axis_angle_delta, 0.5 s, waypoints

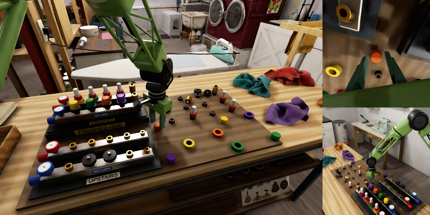R 813 -140 897, -1 1 -100, 54 84 0, 44. Base. Camera 302 -268 1367, 79 17 -59, 21 -98 0

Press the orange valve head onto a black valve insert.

position: 0.0 0.0 -2.0; rotation: -0.31 -0.70 0.64 0.1
base: 0.0 0.0 0.0
